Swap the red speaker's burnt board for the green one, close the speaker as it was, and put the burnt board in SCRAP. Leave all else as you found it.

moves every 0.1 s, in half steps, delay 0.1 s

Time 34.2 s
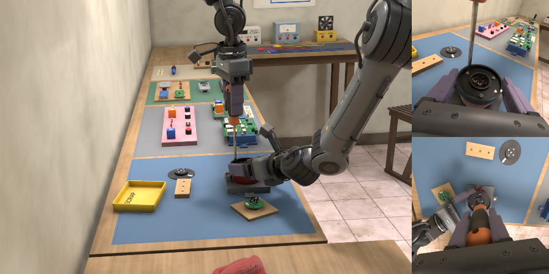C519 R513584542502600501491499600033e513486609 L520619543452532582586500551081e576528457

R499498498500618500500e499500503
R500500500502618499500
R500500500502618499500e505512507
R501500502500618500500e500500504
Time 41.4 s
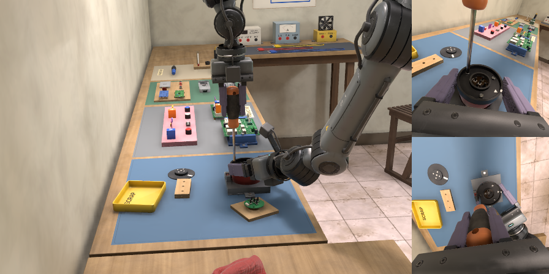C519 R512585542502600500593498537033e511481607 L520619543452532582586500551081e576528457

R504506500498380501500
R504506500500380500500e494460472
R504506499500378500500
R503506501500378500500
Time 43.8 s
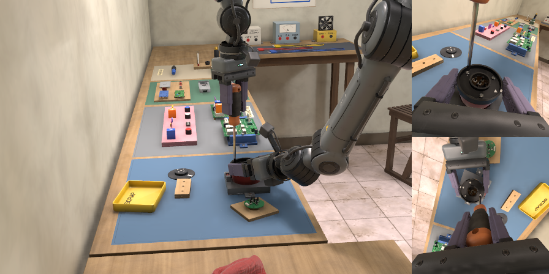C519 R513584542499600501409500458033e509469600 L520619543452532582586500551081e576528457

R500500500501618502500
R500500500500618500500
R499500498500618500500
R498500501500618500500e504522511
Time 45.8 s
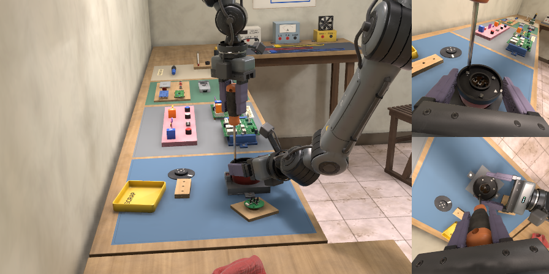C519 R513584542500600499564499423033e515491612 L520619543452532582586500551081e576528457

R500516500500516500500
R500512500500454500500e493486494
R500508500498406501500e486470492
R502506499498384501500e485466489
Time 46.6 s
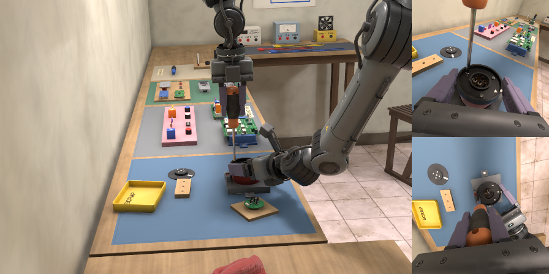C519 R513585542502600499596499526033e511481607 L520619543452532582586500551081e576528457

R502506499500380500500
R504506499500380500500
R504506500500380500500
R504506500500378500500
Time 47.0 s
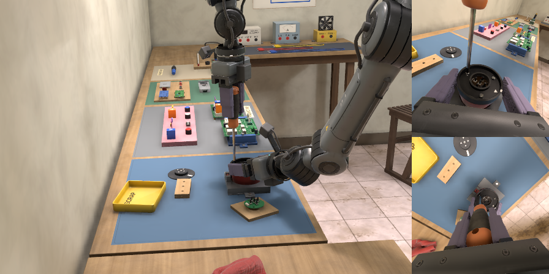C519 R513585542502600501540499591033e510474602 L520619543452532582586500551081e576528457

R503506501500378500500e498460467
R503506501499380498500e499472477
R503506503500380500500e501492491
R503506503500380500500e501496491
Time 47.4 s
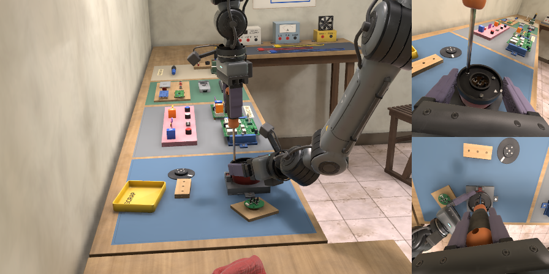C519 R513585542501600501454499589033e509468598 L520619543452532582586500551081e576528457

R503506503500380500500e501498491
R503506501500378500500e501504497
R503506503500378500500e500498496
R501506502500380500500e500496496
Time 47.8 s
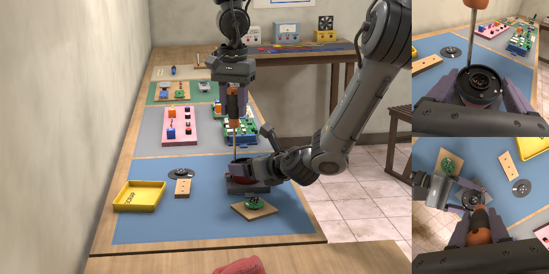C519 R513585542499600501402499519033e509467597 L520619543452532582586500551081e576528457

R501506502500380500500e500494496
R501506502500380500500e500500496
R501504502500388500500
R501498502500428500500e499488498
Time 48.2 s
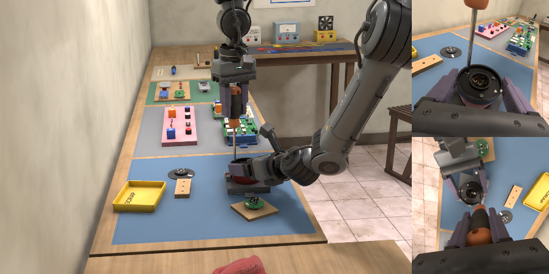C519 R513585542499600500422499437033e509464596 L520619543452532582586500551081e576528457

R501490502500482500500e497504514
R502488499500544500500e498524527
R500494500500592500500e501542530
R500498500502614499500
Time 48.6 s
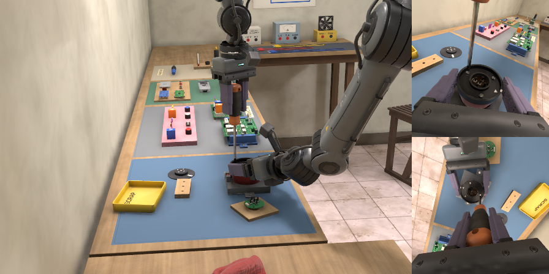C519 R513583542499600500409499458033e509469600 L520619543452532582586500551081e576528457

R500500500502618499500
R497500499501618502500
R499500498501618502500
R500500500500618500500e506524509
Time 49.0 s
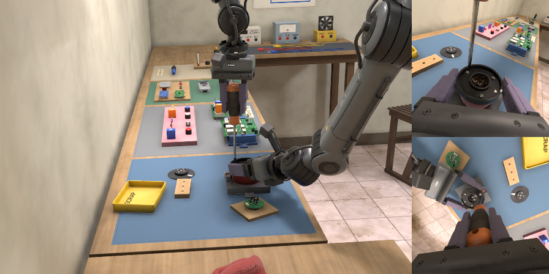C519 R513583542500600502411499545033e511478605 L520619543452532582586500551081e576528457

R500500500500618500500
R499500498500618500500
R498500501500616500500
R498500501500616500500e510528513
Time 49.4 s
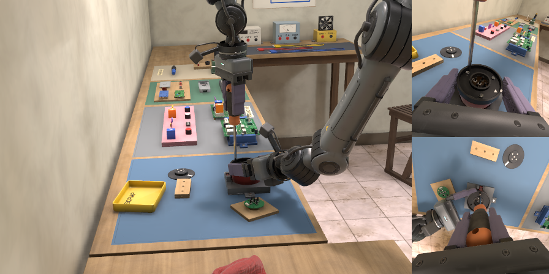C519 R513583542501600501479499598033e512485608 L520619543452532582586500551081e576528457

R500500500500618500500e503510507
R500500500500618500500e500502504
R498500501502618499500e501504504
R500500500502618499500e505510507
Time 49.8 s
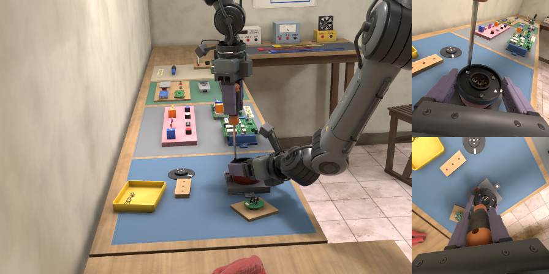C519 R513584542502600500571498570033e513486609 L520619543452532582586500551081e576528457

R500500500500618500500e504510509
R500500500500618500500e501504508
R500500500500618500500
R500500500500618500500e502506506
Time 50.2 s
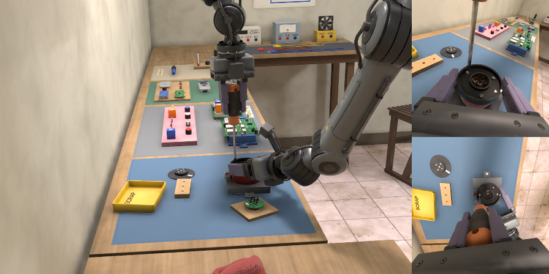C519 R513584542501600498599498488033e514489611 L520619543452532582586500551081e576528457

R501500502502618499500
R500498500500618500500e503506501
R503500501500610500500e501504504
R500498500500568500500
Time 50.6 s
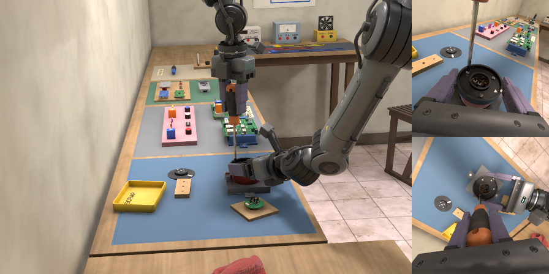C519 R513584542500600498559499419033e514490612 L520619543452532582586500551081e576528457

R500500500500524500500
R500500500500504500500
R500500500
hold
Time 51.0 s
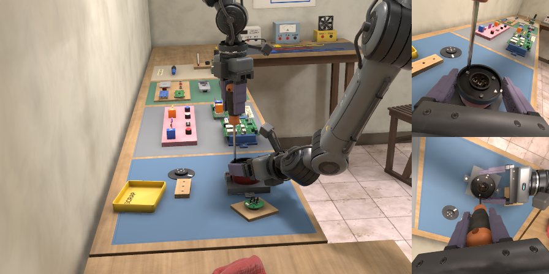C519 R513584542500600498555499417033e515491612 L520619543452532582586500551081e576528457

R500508500
R500516500500492500500
R500512500500452500500
R500506500500410500500e488472492
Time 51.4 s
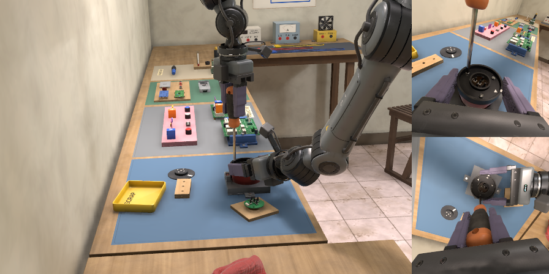C519 R513585542500600499567499426033e515491611 L520619543452532582586500551081e576528457

R500506500498392501500
R502506499498386501500
R502506499498386501500
R502506499500386500500e489464478
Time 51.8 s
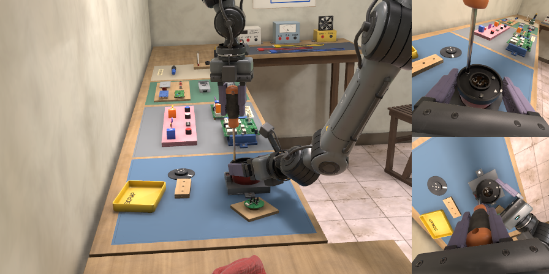C519 R513585542502600499599499510033e512483609 L520619543452532582586500551081e576528457

R502506499500386500500
R502506499498384501500
R503506501497384499500e492464475
R504506499499386498500
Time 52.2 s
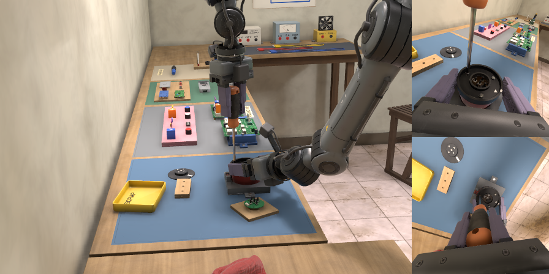C519 R512585542502600500565499576033e510475603 L520619543452532582586500551081e576528457

R504506499500386500500
R504506500498386501500
R505506502497386499500e499490487
R503506503500384500500e501504497
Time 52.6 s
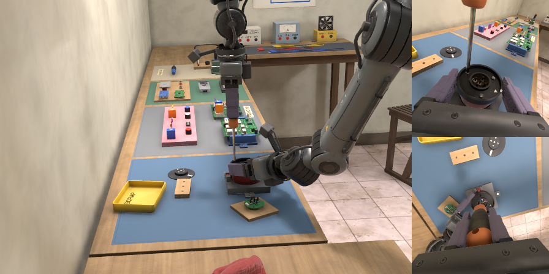C519 R513585542501600501486499599033e509469598 L520619543452532582586500551081e576528457

R503506503500384500500e501506497
R503506501499386498500e501504497
R503506501499386498500e501506502
R503506503500386500500e500502496
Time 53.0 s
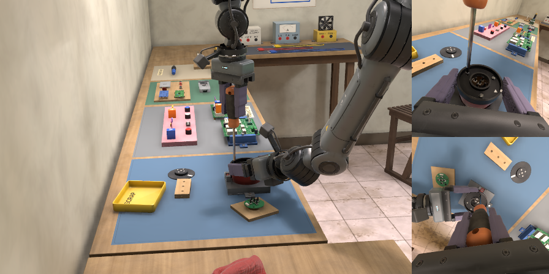C519 R513585542500600501416499554033e510469598 L520619543452532582586500551081e576528457

R503506503500386500500e500502500
R501506504500386500500e500504500
R501506504500386500500e500510506
R501504504500392500500e500504504
